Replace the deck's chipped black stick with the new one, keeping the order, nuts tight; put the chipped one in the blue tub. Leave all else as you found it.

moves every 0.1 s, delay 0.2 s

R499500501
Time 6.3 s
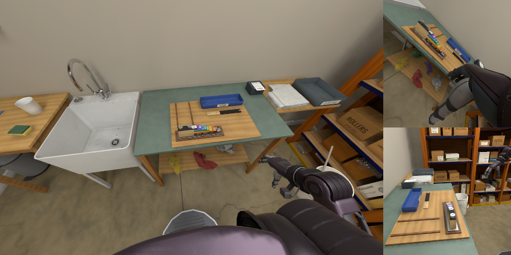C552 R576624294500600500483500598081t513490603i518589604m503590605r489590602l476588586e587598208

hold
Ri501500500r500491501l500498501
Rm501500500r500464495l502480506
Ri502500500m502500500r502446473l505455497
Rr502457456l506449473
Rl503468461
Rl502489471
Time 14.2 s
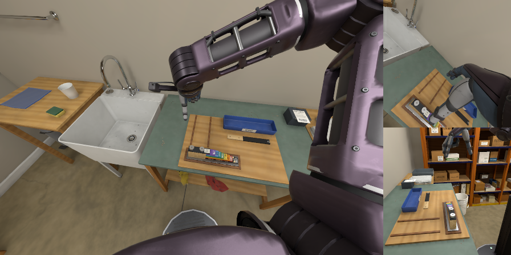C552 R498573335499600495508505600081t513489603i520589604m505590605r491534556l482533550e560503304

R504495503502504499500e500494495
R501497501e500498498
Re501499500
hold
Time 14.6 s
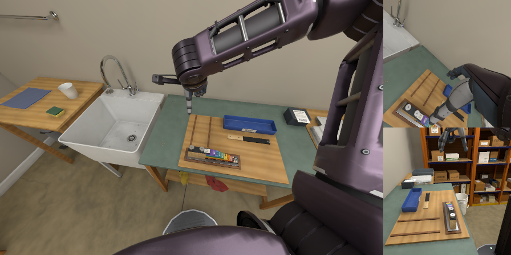C552 R502570338500600500516500599081t513489603i520589604m505590605r491534556l482533550e559499301

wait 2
R499500499
hold
R498500498
hold
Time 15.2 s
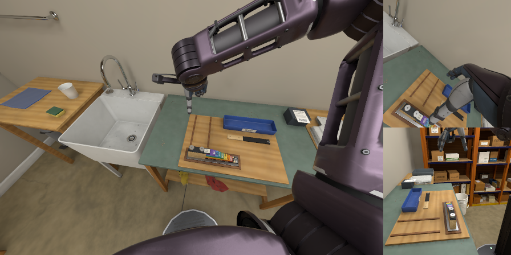C552 R502570338500600500517500599081t513489603i520589604m505590605r491534556l482533550e559499301

hold
hold
R499500499
R499503499e501504499
R499508499e501509499
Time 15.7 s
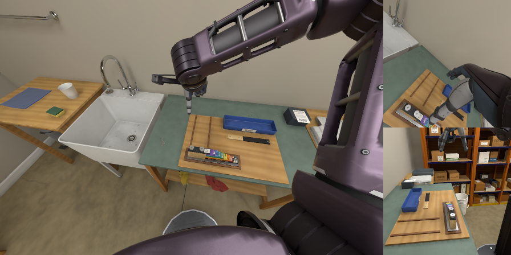C552 R502570338500600500517500599081t513489603i520589604m505590605r491534556l482533550e559499301

R499513499e501514499
R499517499e501517499
R499521499e500521500
R498525499e500523501
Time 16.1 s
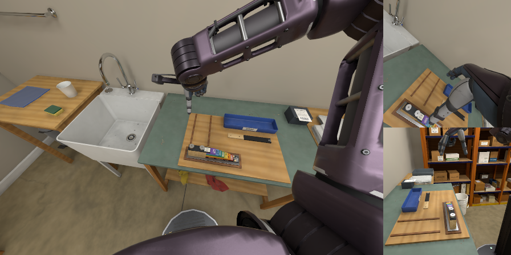C552 R502570338500600500517500599081t513489603i520589604m505590605r491534556l482533550e559498301

R498528499e499525503
R499525499e500523502
R499521499e501521500
R499520499e501521499
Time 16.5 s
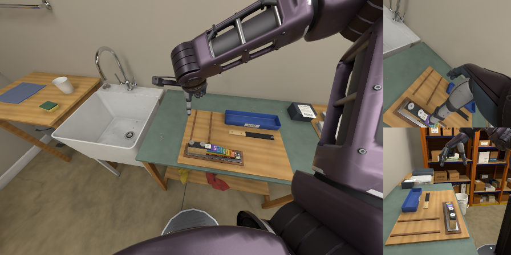C552 R502571338500600500517500599081t513489603i520589604m505590605r491534556l482533550e559498301

R499520499e501522499
R499521499e501522500
R499520499e501520500
R499520499e501520500
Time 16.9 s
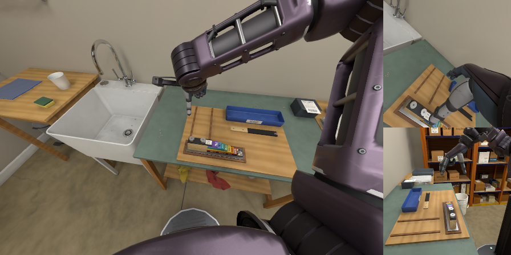C552 R502571338500600500517500599081t513489603i520589604m505590605r491534556l482533550e559498301

R499520499e501521500
R499520499e501521499
R499521499e501521499
R499522499e501522500
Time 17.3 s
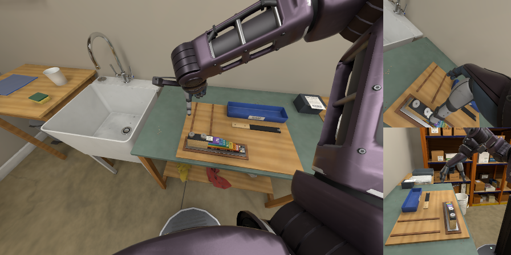C552 R502571338500600500517500599081t513489603i520589604m505590605r491534556l482533550e559499301

R499522499e501522500
R499521499e501521500
R499521499e501521500
R499521499e501521500
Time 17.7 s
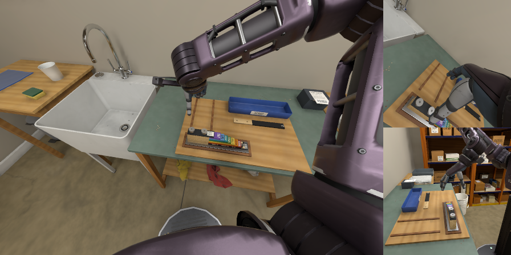C552 R502571338500600500517500599081t513489603i520589604m505590605r491534556l482533550e559498301

R499520499e501521499
R499522499e501522500
R499521499e501522500
R499520499e501521500
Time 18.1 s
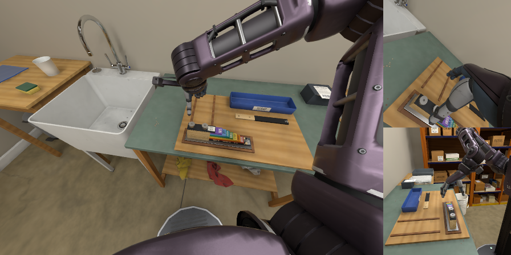C552 R502571338500600500517500599081t513489603i520589604m505590605r491534556l482533550e559498301

R499520499e501520499
R499520499e501520499
R499518499e501520498
R499513500e502517497
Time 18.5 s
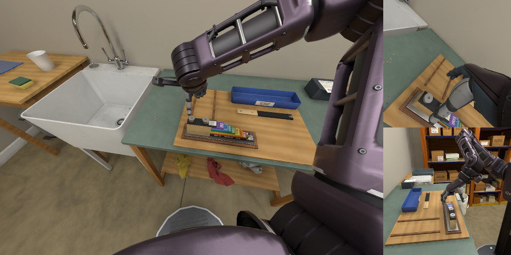C552 R502571337500600500517500599081t513489603i520589604m505590605r491534556l482533550e559498301

R499508499e502511498
hold
R499501499
hold
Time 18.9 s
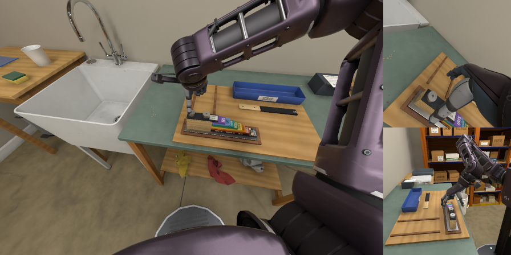C552 R502569337500600500517500599081t513489603i520589604m505590605r491534556l482533550e559499300

hold
hold
R499504499t500509501i500488501m500491500
R499507499t500512501i500485501m500488500
R499508500t500513501i500487500m500488500
